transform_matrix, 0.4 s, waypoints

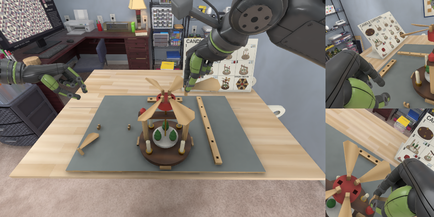R 440 -66 287, -8 21 -98, 99 9 -6, 0, tips 15 37 124, 16 54 125, 7 45 62, -10 43 56, -22 42 51. L 474 268 237, -2 -56 -83, -71 59 -38, 4, tips 15 -33 124, 16 -60 126, 7 -43 74, -10 -40 66, -22 -40 59. Base. Head 0 42. Camera 106 2 499, 74 0 -67, 0 -100 0
right matrix: -0.075 0.994 -0.077 0.440 0.974 0.090 0.207 -0.066 0.212 -0.059 -0.975 0.287; gripper: 0.000; thumb: 0.015 0.037 0.124; index: 0.016 0.054 0.125; middle: 0.007 0.045 0.062; ring: -0.010 0.043 0.056; little: -0.022 0.042 0.051
left matrix: -0.705 -0.709 -0.020 0.474 -0.581 0.594 -0.557 0.268 0.406 -0.381 -0.830 0.237; gripper: 0.004; thumb: 0.015 -0.033 0.124; index: 0.016 -0.060 0.126; middle: 0.007 -0.043 0.074; ring: -0.010 -0.040 0.066; little: -0.022 -0.040 0.059
base: 0.000 0.000 0.000
head: 0.002 0.730

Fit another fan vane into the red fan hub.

right matrix: 0.085 0.996 -0.013 0.446 0.976 -0.080 0.205 -0.030 0.203 -0.030 -0.979 0.285; thumb: 0.017 0.052 0.119; index: 0.019 0.040 0.120; ring: -0.011 0.044 0.055; little: -0.021 0.041 0.051
left matrix: -0.705 -0.709 -0.020 0.474 -0.581 0.593 -0.557 0.269 0.407 -0.382 -0.830 0.237; middle: 0.007 -0.044 0.074
